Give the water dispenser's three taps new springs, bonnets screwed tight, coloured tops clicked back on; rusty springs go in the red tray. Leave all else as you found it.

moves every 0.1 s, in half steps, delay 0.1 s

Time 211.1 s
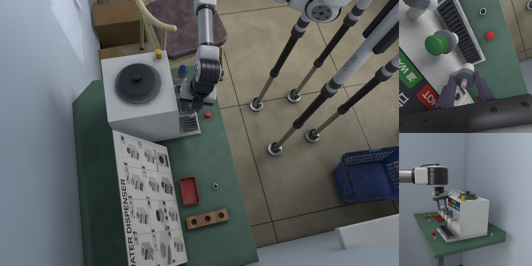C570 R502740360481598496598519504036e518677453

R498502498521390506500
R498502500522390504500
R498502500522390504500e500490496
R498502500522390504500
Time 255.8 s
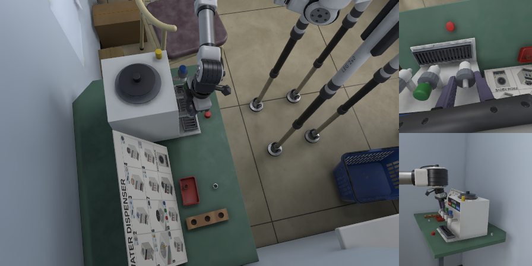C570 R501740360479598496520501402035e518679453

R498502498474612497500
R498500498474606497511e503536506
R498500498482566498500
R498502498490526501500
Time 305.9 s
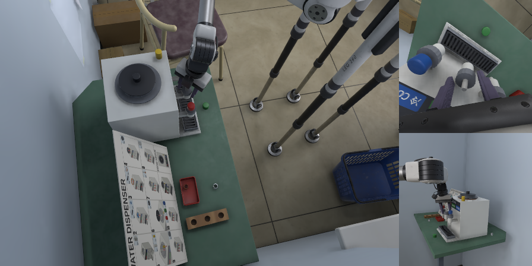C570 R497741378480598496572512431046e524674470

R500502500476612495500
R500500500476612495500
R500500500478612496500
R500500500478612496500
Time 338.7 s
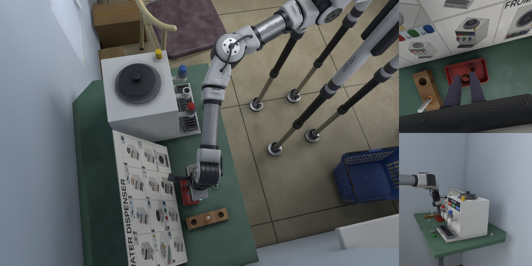C570 R502767294479598496480500598017e527687384

R507518523
R509522525
R508522521500502498500
R505522511
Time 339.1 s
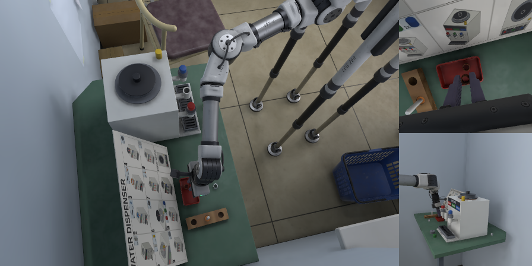C570 R503771299479598496480500598017e525688388

R502524504
R500528500
R500532500
R500524500
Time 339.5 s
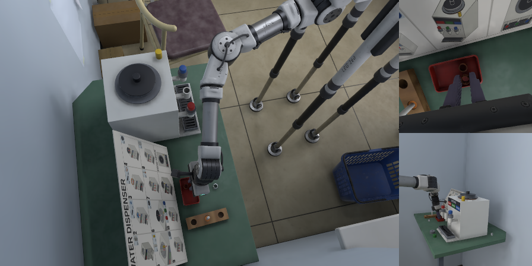C570 R504776300480598496481500598017e525691388

R500512500500500502510
R500502498500500502507
hold
hold
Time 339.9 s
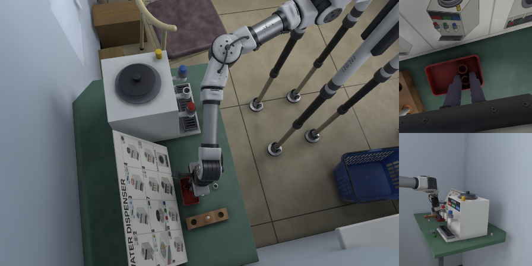C570 R504779299479598496481500598017e526692387

hold
hold
hold
hold
R500480500
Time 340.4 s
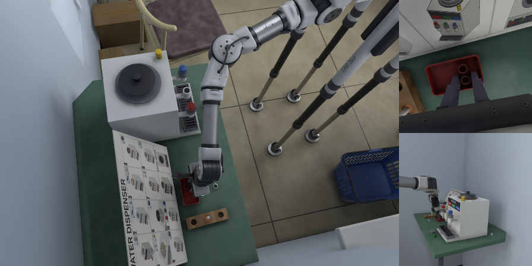C570 R504779299479598496481500598024e526692387

R506462501
R528458499
R554472500500498500507
R577484497
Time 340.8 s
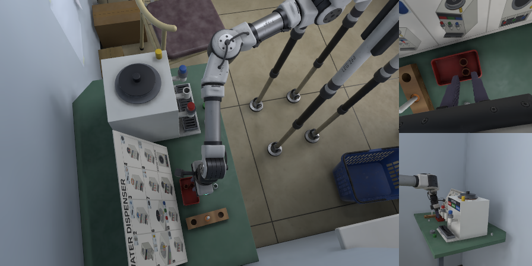C570 R510771299479598496481500598024e524687389

R587494498
R577500497500498498500
R553500498
R526500499
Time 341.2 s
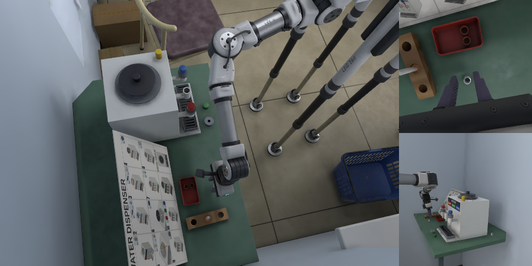C570 R525771299480598496480500598031e525686387

R510500499
R502502500
hold
hold
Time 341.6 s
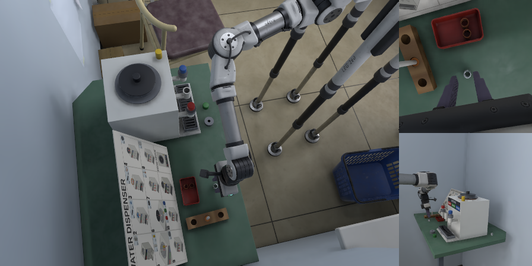C570 R526771299480598496480500598031e525686387

hold
R500516502
R500532504
R500540504
R500536502e502526500
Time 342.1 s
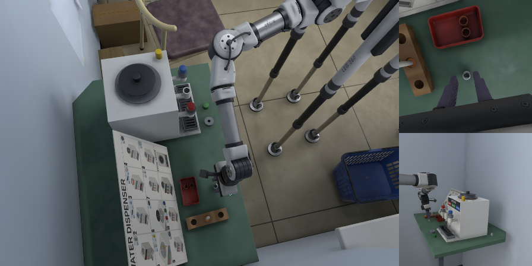C570 R526774299480598496480500598031e525687387

R502524500
R500512500
hold
hold
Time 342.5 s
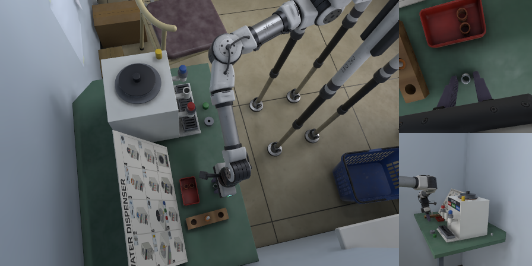C570 R526780299480598496479500598031e526691387

R500500500500500500478
hold
hold
hold
hold
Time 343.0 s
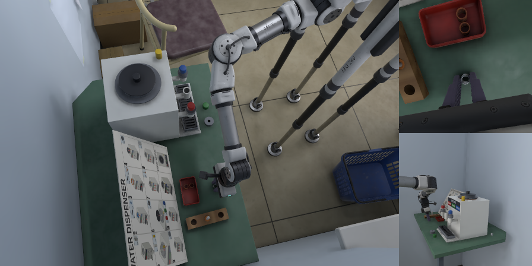C570 R526780299480598496479500598017e526691387

hold
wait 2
R498482498
R497460492
R491442471
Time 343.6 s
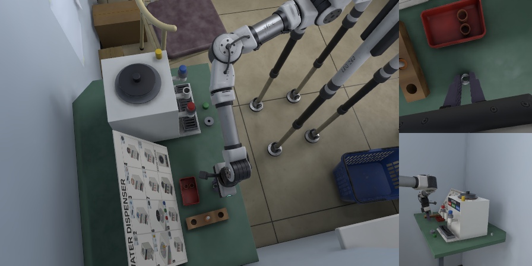C570 R526777299480598496480500598016e526691387

R486438448
R482446426
R478456413
R478466411
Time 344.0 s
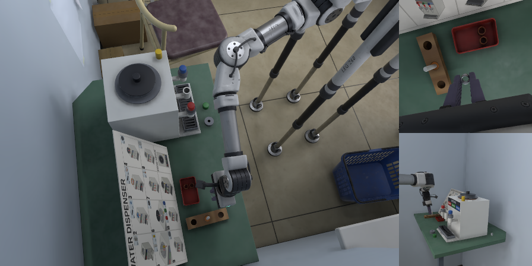C570 R522764284480598496480500598016e533686376

R479470417500500502500
R483478436
R489486456
R492494479
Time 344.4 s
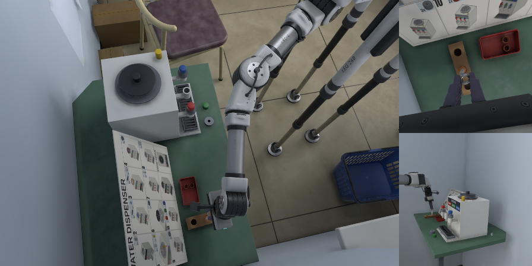C570 R519759271480598496480500598016e546688361

hold
hold
R500500500
R500502500
R502514500
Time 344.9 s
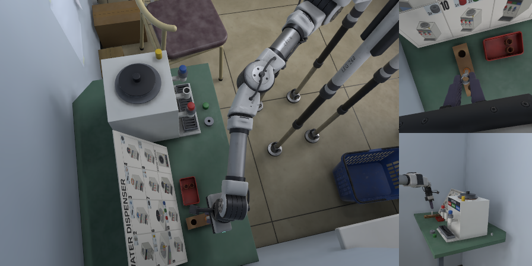C570 R518759270479598496480500598016e547688361

R502528500
R502538500
R500540500
R500540500
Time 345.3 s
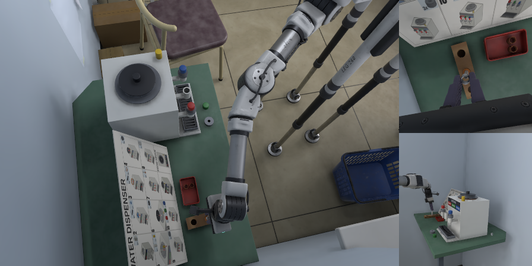C570 R519765270479598496480500598016e548692360

R500538500
R502536500
R500534500
R500522500
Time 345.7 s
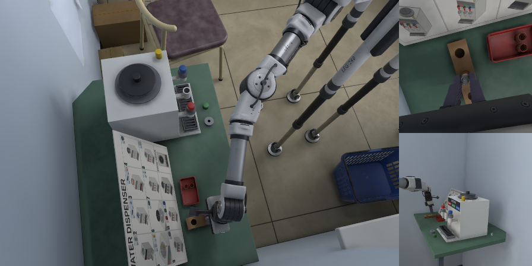C570 R519773270479598496479500598016e551696359

R500512500500500500510
R500504500500500500509
hold
hold
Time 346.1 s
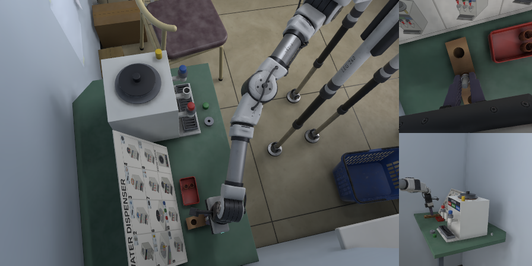C570 R519775270479598496480500598016e551697358

hold
hold
hold
hold
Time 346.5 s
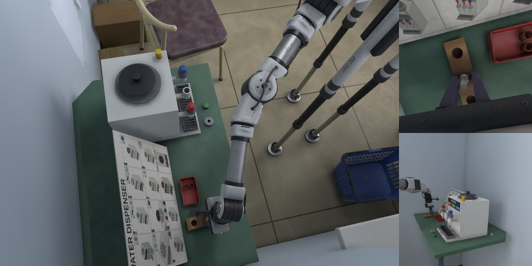C570 R519775270479598496480500598025e551697358

R500494500
R498486500
R498478500
R500480500
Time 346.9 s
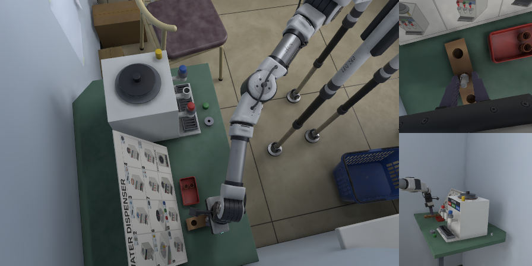C570 R519773270479598496479500598025e550696359

R500486500
R498492500
hold
hold
